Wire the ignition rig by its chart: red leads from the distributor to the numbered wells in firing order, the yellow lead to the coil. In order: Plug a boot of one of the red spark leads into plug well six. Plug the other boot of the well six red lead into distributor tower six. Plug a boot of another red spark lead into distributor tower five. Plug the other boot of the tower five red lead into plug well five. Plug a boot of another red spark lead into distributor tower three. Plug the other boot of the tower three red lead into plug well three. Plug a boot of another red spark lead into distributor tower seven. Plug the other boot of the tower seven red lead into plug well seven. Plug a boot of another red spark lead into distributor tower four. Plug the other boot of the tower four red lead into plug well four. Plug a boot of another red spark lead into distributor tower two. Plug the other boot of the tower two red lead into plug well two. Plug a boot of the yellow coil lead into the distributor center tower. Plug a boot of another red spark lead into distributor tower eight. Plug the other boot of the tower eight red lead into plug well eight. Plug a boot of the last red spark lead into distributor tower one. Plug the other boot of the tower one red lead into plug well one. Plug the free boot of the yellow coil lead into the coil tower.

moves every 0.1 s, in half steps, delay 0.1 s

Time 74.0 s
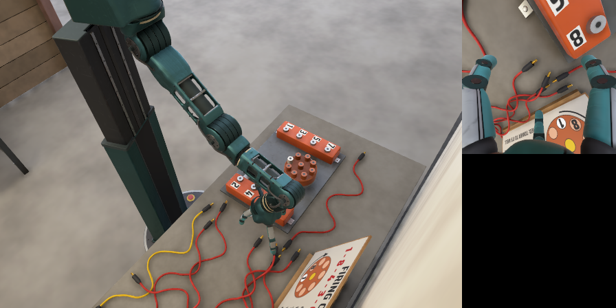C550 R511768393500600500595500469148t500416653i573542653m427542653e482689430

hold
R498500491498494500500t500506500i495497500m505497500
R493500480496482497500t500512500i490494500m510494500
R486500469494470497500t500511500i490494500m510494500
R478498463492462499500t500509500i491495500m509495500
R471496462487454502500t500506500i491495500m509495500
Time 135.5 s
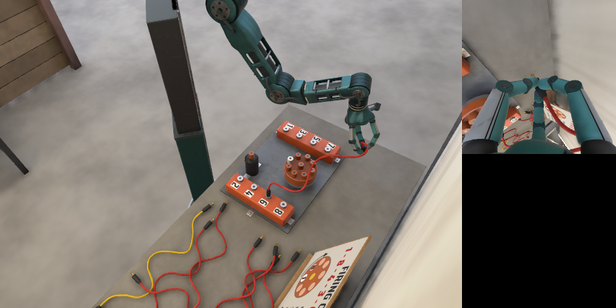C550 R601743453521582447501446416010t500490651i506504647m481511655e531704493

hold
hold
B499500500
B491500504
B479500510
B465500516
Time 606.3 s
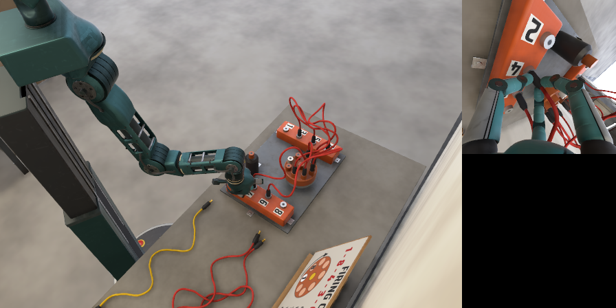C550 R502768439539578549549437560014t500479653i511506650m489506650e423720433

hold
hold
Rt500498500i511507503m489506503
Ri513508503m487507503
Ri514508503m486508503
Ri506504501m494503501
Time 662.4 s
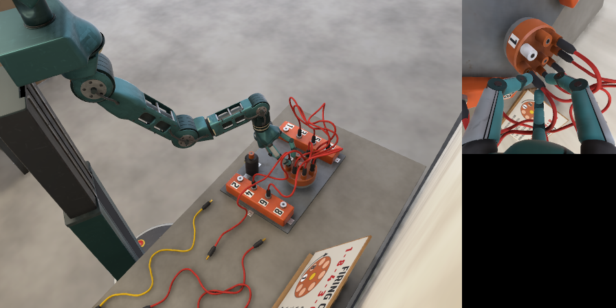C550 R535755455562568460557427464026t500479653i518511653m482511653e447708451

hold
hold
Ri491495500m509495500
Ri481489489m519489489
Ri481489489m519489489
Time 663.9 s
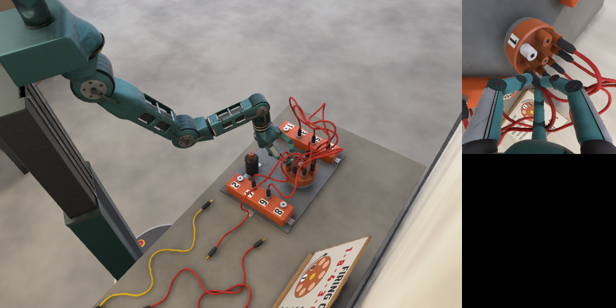C550 R535755455561568460557427463014t500478653i510506650m489506650e447708451

R507516493
R507524493
R507528493
R507532493
hold
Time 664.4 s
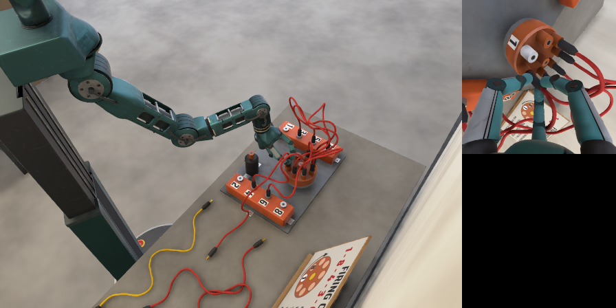C550 R535757454562568461557427463014t500478652i510506650m489506650e448707451

hold
R505514495
R503504496
R501500496
R500496498
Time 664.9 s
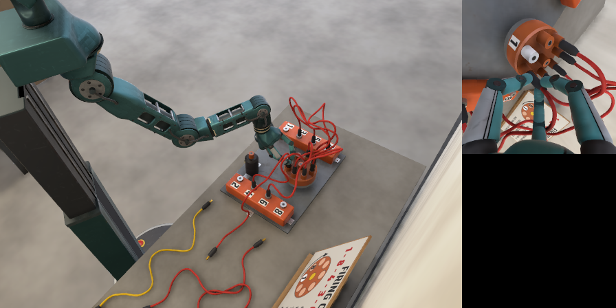C550 R535757454561569461558427463014t500478652i510506650m489506650e448707451

hold
hold
Rt500500499i503502501m496502501
Rt500499500i513508504m488507504
Rt500499500i515509504m486508504
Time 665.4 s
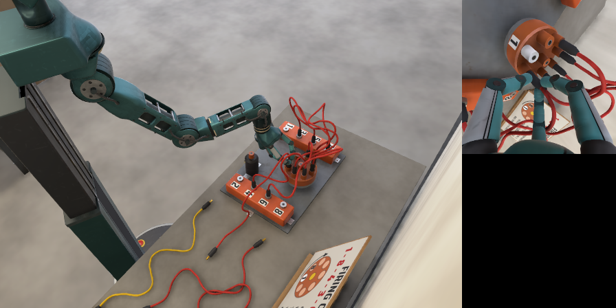C550 R535756454561569460558427463017t500477652i511506650m488507650e447708451

Ri511506502m488507503
Ri502501500m492505501
Ri498499500
Ri497498500m497502500
Rm499501500
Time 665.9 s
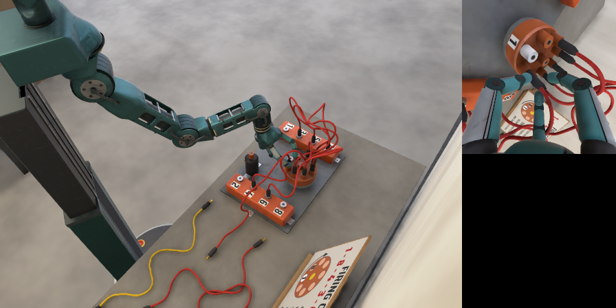C550 R536756454561568460557427463035t500476652i522513653m475514653e447708451

Rt500501500m500500499
Rm501500500
Rm501499500
R498496502t500497500i503501500m499501500
R485484514
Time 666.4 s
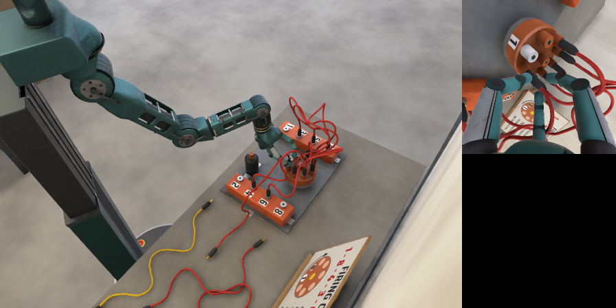C550 R535756454561568460557427463032t500477652i520512653m477513653e447708451

R469468527t500497500
R448450539t500499500
R435440543498498498500m501500500
R434442528486484487500
R438450507473468479500m502499500
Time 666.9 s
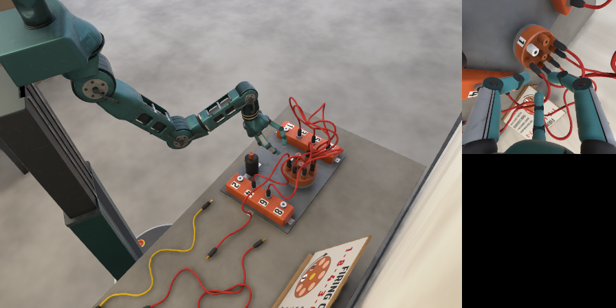C550 R524745462564567461557425465037t500474653i523513653m476514653e441711453

R441460491466456477500
R444468481461452482500
R450480476459452492500
R453488477457452500500
R454496473456454508500
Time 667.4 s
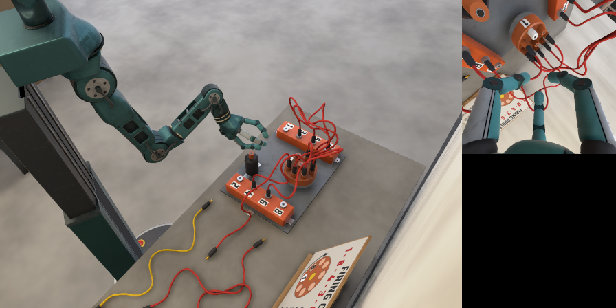C550 R510736459585546474550415513036t500474653i523513653m477513653e419720447

R455500469455456512500
R454500465455456514500
R454500461456458518500
R455502459455460522500
R457502457456462526500
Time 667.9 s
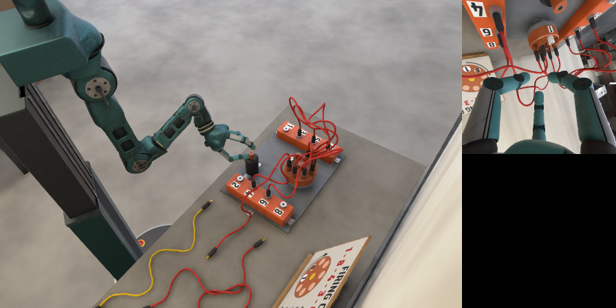C550 R498735451586550491544437564036t500474653i523513653m477513653e405722438

R461502458456464528500
R463502457456464530500
R467504457455468534500
R469506458457470537500
R473508458458474539500
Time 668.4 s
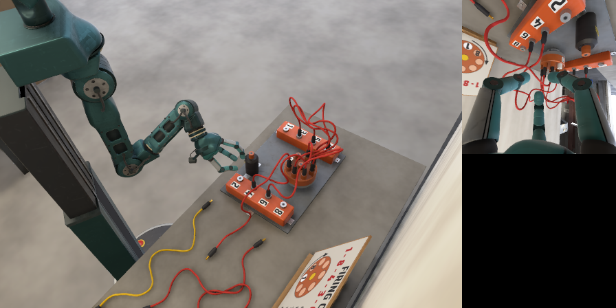C550 R488736439571570493530479593036t500474653i523513653m477513653e398722435

R474512454457478543500
R472518452459482547500
R471524448464486550500
R469532439470494551500
R468540431474504550500
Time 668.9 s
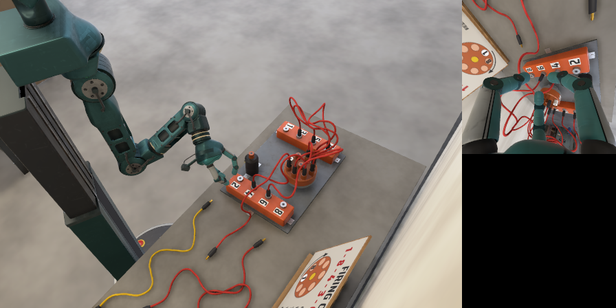C550 R479741426540588475511522597036t500474653i523513653m477513653e401722436

R466550420484518544500
R468554413491530535500
R471558405497538528500
R479558407498542524500
R485556418496544520500
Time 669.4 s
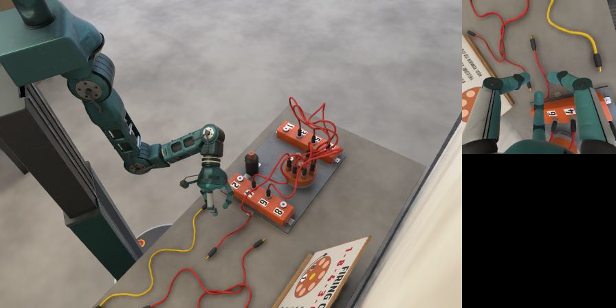C550 R470755403501593463522536591036t500474653i523513653m477513653e408722437

R492554433495540515500
R495552452496524509500
R493550470499510504500
R494536487
R497518495
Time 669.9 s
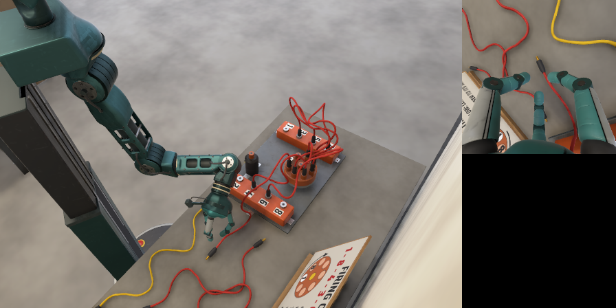C550 R467769389482591463538541583036t500474653i523513653m477513653e419721434

R500506500
hold
hold
hold
hold
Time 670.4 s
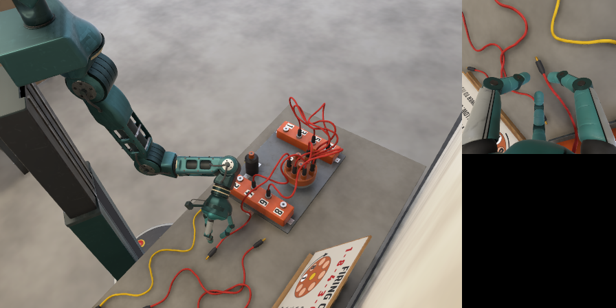C550 R467771389483591463538541583036t500474653i523513653m477513653e418721434

R496516491498500500500t500503500i498499500m502499500
R493532482496500501500t500504499i494496498m506497498
R490540478t500502500i498499500m502499500
R492538478498500502500
R493534482498500500500
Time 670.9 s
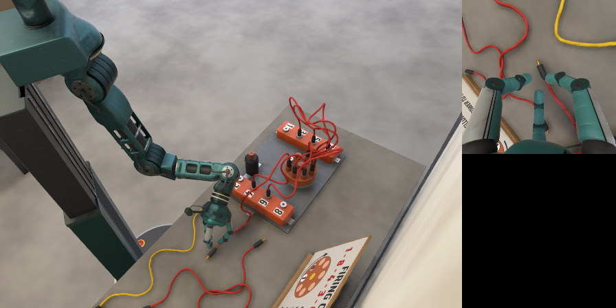C550 R465777386482590461538543582029t500477652i519511652m481511652e419721433

R494526487498500500500
R495516493498500500500
R499508496
R500504498
hold
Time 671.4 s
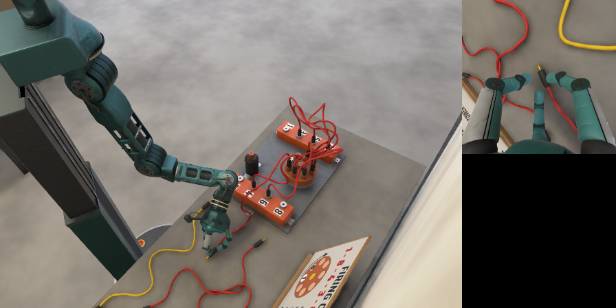C550 R464782383482590460538544581031t500476652i520512653m480512653e419720433

hold
hold
R494514497
R491528492502500500500
R491530492
R497520495
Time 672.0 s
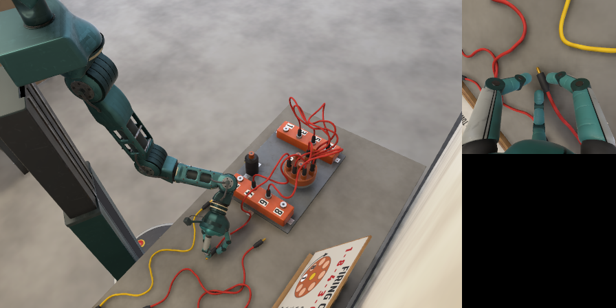C550 R463786382482590461538543582031t500476652i520512653m480512653e419720432

R498510500
hold
hold
hold
Rt500510500i492495500m509495500
Rt500512500i482489491m519489490
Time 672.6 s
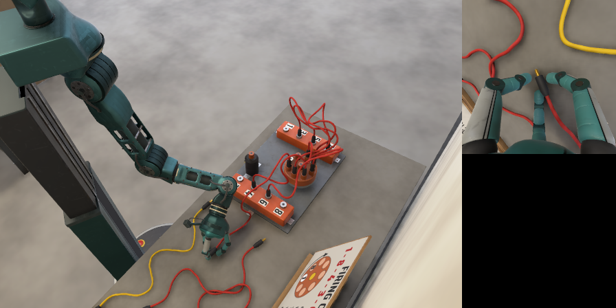C550 R463788382482590461538543582030t500476652i520512653m480512653e420720432

Ri481489490m519489490
Ri481489489m519489489
Rt500503499i481489488m518490488
Rt500505499
Rt500506498
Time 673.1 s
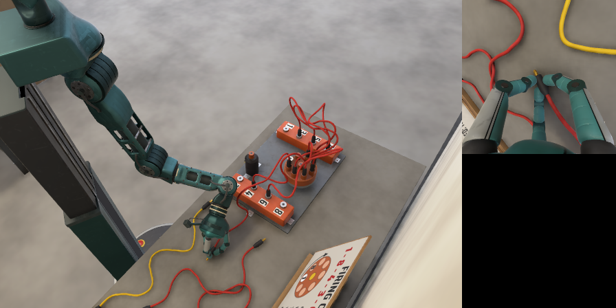C550 R463788382482590461538543582014t500486653i515508652m488507650e420720432

Rt500507497
Rt500508496
hold
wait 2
R500498500
R500494500
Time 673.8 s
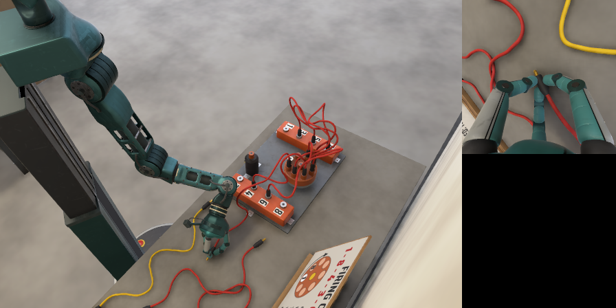C550 R463788382482590461538543582013t500488653i515508652m488507650e420720432

R500488500
R500482500
R500478500
R500478500
R500482500
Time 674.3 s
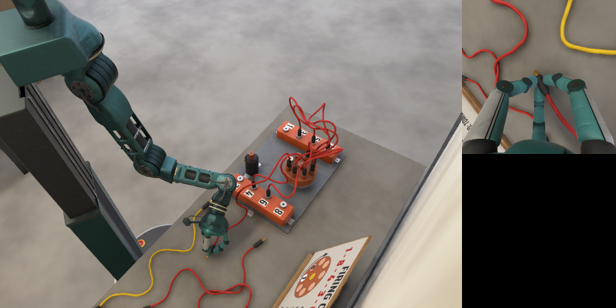C550 R463784382482590461538543582013t500488653i515508652m488507650e419721432

R500490500
hold
hold
R501494506501502494500
R503486515505504487500
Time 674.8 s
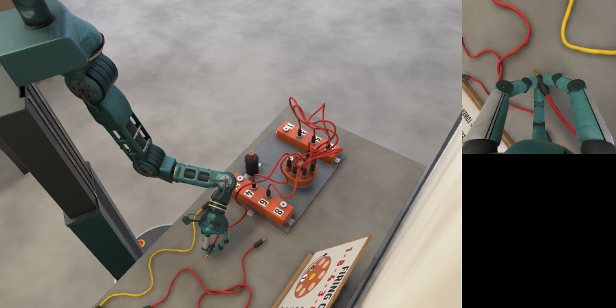C550 R463782382482590461538543582013t500488653i515508652m488507650e418721433

R504478523508508479500
R507474530511508474500
R509468538516508470500
R510462545520508467500
R512456553523508466500
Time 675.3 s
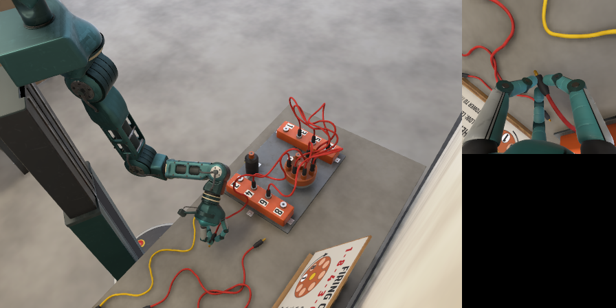C550 R465775390500596471551525582013t500488653i515509652m488507650e410722434

R513454561527506464500
R514452566529502465500
R514450566530498469500
R517454570532494471500
R521460575533490474500
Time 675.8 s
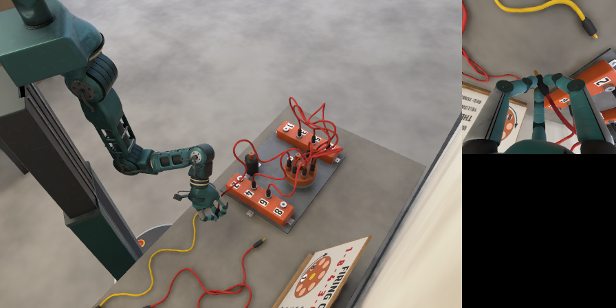C550 R470763407530595495555487582012t500488653i515509652m488507650e400722437

R522472577532486480500
R528484580532482484500
R531492583533480486500
R535494582533480486500
R539498576529478489500
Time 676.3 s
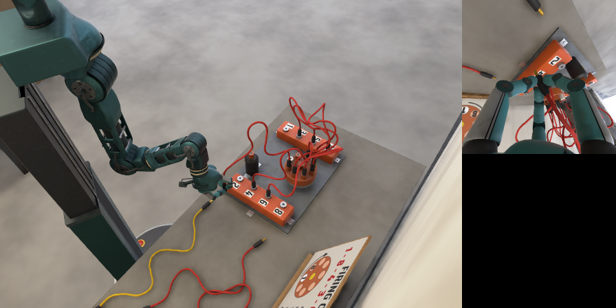C550 R477757429543586527539455581012t500488653i515509652m488507650e397722437

R538502570522478492500
R538512558515482495500
R534522547511484496500
R526524533506488499500
R520522522502492500500
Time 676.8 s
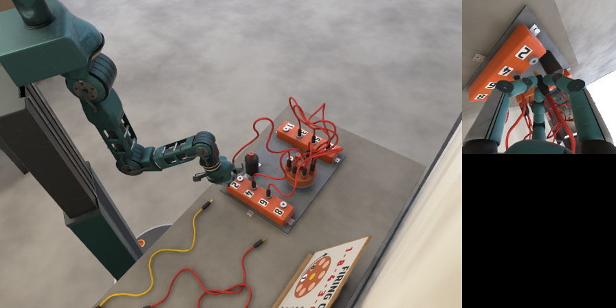C550 R486760446542578547523441577012t500488653i515509652m488507650e402722436

R514514515502494500500
R507510507
hold
hold
R500500500
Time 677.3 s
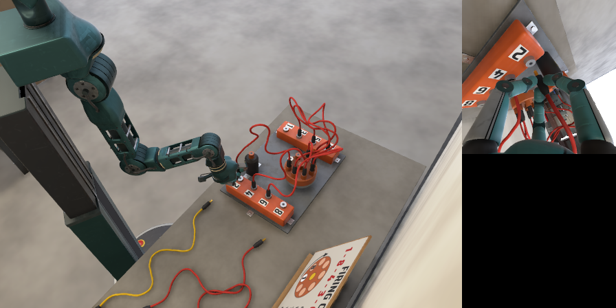C550 R489763448540577549520440577012t500488653i515509652m488507650e405722436

hold
hold
hold
hold
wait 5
R504512503497504506500
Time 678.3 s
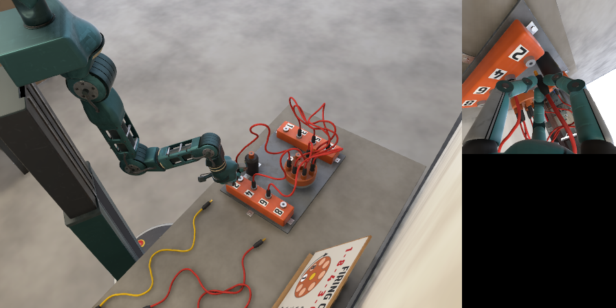C550 R489763448540577549520440578012t500488653i515509652m488507649e405722436

R506524503496508511500
R506522503
R502514500
R500510500
R498508500500502500500
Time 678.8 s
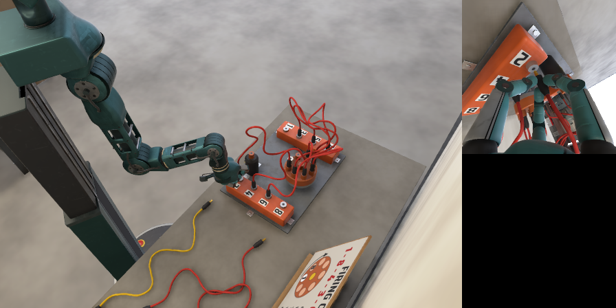C550 R490767449537580547526443578012t500488653i515509652m488507649e407722436

R498510500
R500510500
R500510500
R500510500
R500512500
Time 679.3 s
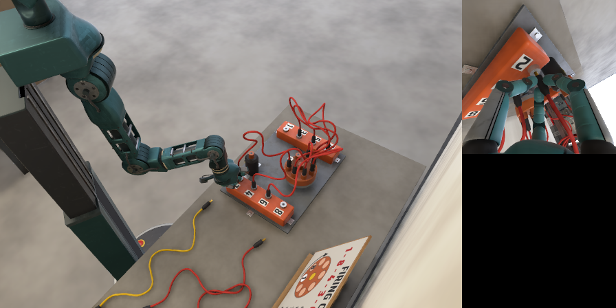C550 R489769449538580546527443578012t500488653i515509652m488507649e407722436

hold
R502508500
hold
hold
hold
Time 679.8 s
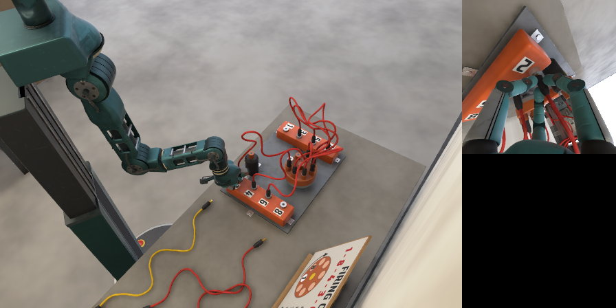C550 R489771449538580546527443577012t500488653i515509652m488507649e407722436

Rt500500499i490494495m509495495
Rt500499500i499500500m501500500
Ri501500500m499500500
Rt500499500i501501500m499501500
Rt500498500i501501500m499501500
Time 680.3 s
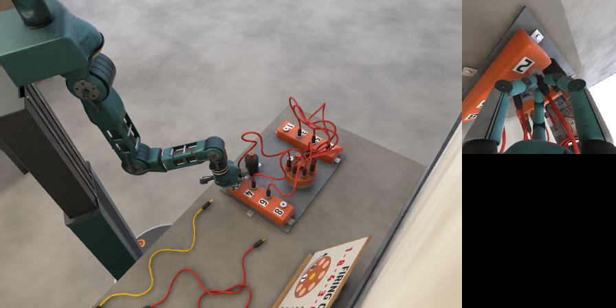C550 R489771449538580546527443577015t500487653i516509653m487508650e407722436

Rt500497500i502501500m498501500
Rt500496500i503502499m497502500
Ri502501499m498501500
Rt500495500i501500500m498501501
Ri499499501m499501502
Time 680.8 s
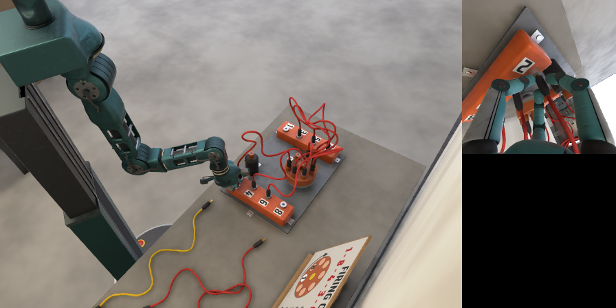C550 R489771449538580546527443578022t500483653i519511652m484509650e407722436

R500496500502504502500
R498490502505512507500
R498486502508518512500
R498484502508520514500m499500501
R498484502508520514500
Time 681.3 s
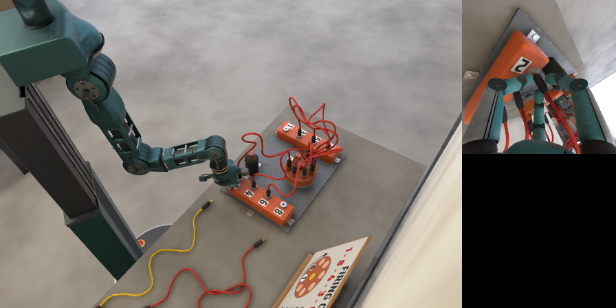C550 R489769449538581546535442574025t500479653i518511653m483510652e408722436

R498484502508520514500
R498490500506516511500
R498494500505508505500
hold
R500500500500500500500
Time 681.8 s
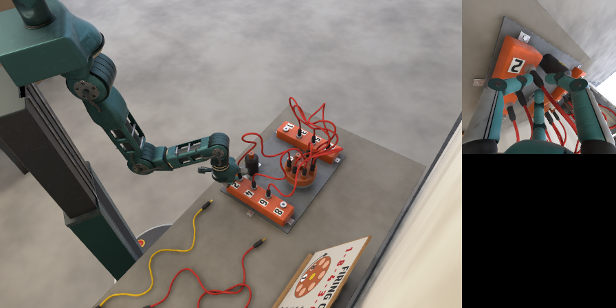C550 R488766449537581545551442564026t500479653i518510653m482511653e412722436

hold
hold
Ri485491495m515491495
Ri481489489m519489489
Ri481489489m519489489
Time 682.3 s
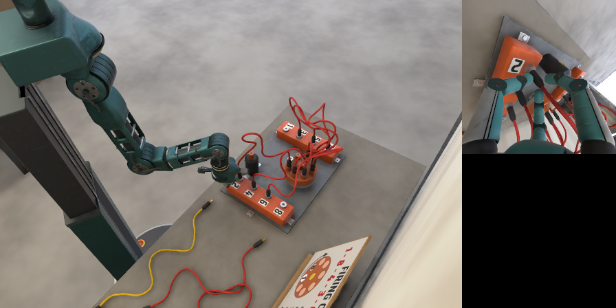C550 R488766449537581545551442564022t500479653i516509652m484509652e412722436

Ri482490488m518490488
Ri482490487m518490487
hold
hold
hold
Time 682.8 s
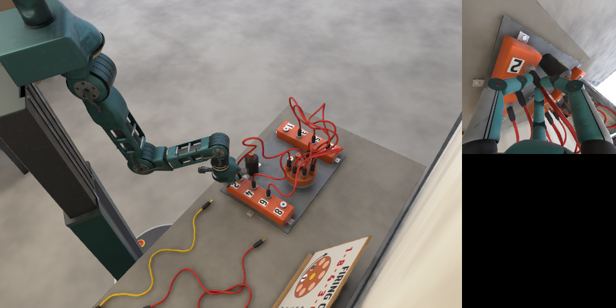C550 R489766449537581545551442564013t500479652i510506650m490506650e412722436

hold
R500504502
R501510504
R501516504
R501522504
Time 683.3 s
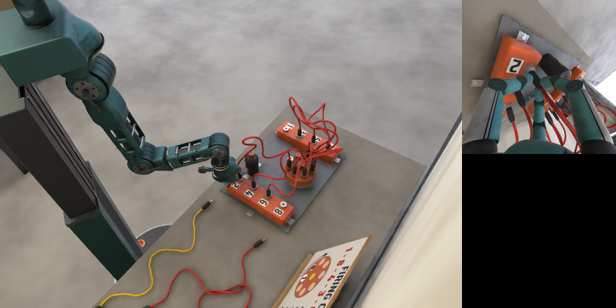C550 R489767450537581545550442564013t500479652i510506649m490506649e412722436

R503528505
R501532504
R502524502
R500522502
R498512500
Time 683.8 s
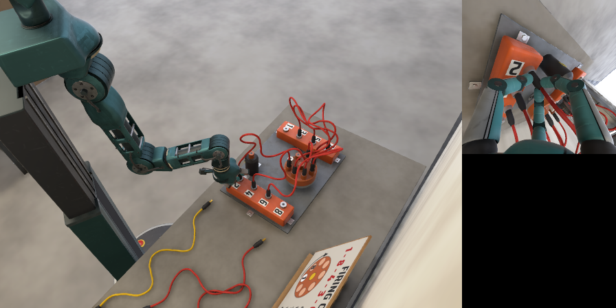C550 R489769450538581545550441564013t500479652i510506648m490506648e412722436

R496500497
R496496497
R494494497
hold
hold
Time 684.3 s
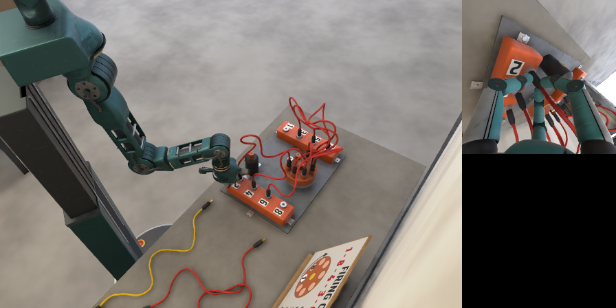C550 R489768450536582545551442564013t500479653i510506649m490506649e412722436

hold
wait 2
Rt500498500i512507504m488507504
Ri514508505m486508505
Ri515509505m485509505
Ri506504502m494504502
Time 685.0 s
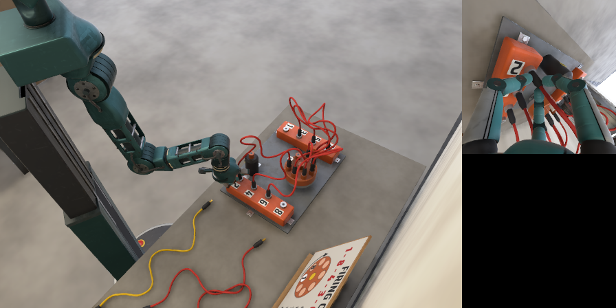C550 R489768450537582545551442564024t500477653i516510651m483510651e412722436

R502500500i499500500m501499500
Ri497498499
Rm503498499
Ri498499499
hold
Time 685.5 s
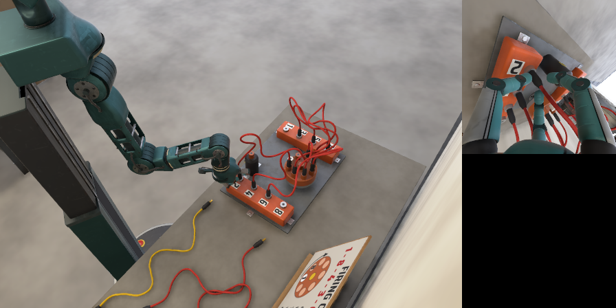C550 R489768450537582545551442564031t500477653i521512653m479512653e412722436

R495490495500500498500
R485470483501500492500
R470452466501500486500
R455442449502500480500
R451456448507508483500
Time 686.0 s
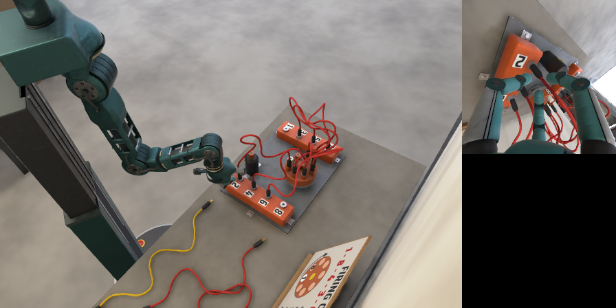C550 R485760445542578545546438563030t500477653i520512652m480512653e407722436

R456486461517526495500
R466510477526540505500
R476520489533548510500
R480522496534550513500
R480524496534552515500
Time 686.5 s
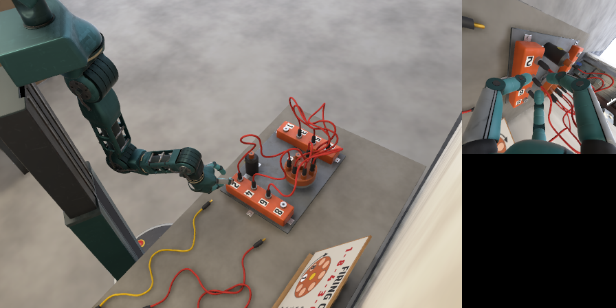C550 R476759437557569545561428533030t500477653i520512652m480512653e394722439

R478522496536552515500
R480522498536550515500
R482520499536550515500
R482520497536550517500
R480518496535550519500
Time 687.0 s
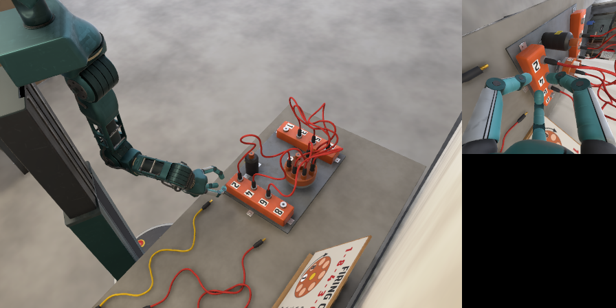C550 R471764436567564537573436478030t500477653i520512652m480512653e389721443

R480516496535548519500
R482514497535548519500
R482514497537548519500
R480514496537548519500
R480514496537546519500
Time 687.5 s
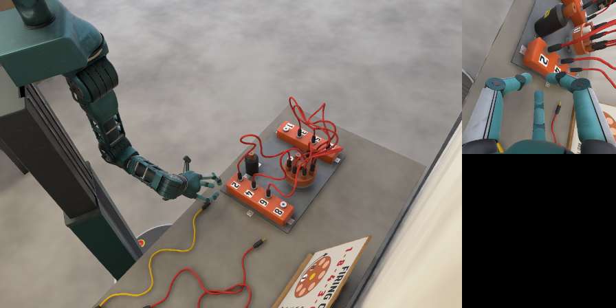C550 R466768435570566527561464430030t500477653i520512652m480512653e386720449

R482512497539546520500
R482510497539546520500
R483510495539546520500
R481510494539546520500
R481510494539546522500
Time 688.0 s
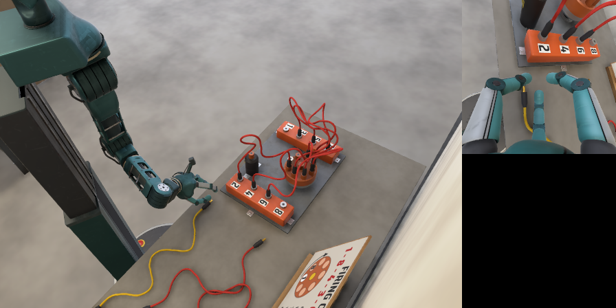C550 R461771433568570522528503404030t500477653i520512652m480512653e386719454

R481510492539544522500
R481510490539546520500
R481508492539546520500
R479508492541544522500
R479510490541544522500
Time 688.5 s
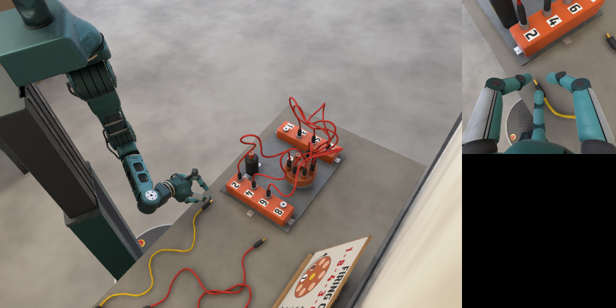C550 R456774432563575521484539409030t500477653i520512652m480512653e389718460

R480510488541544520500
R479510490541544520500
R481508490539542520500
R483506493536538517500
R487504493530532514500
